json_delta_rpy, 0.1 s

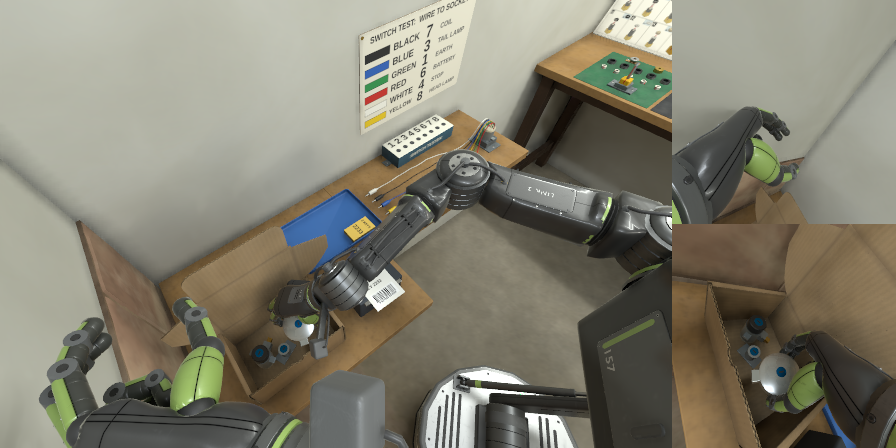R 608 -39 64, 1 0 -100, 100 4 1, 65, tips 15 5 124, 24 85 125, 6 85 125, -10 43 56, -22 42 51. L 604 127 512, 70 -67 -26, -72 -66 -24, 46, tips 15 -16 124, 24 -77 125, 6 -77 125, -10 -40 66, -21 -39 60. Base. Camera 417 166 758, 21 -55 -81, -96 -27 -7

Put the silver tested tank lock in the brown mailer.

{"right": {"position": {"x": -0.4, "y": -0.3, "z": -9.4}, "grip": 0.52}}
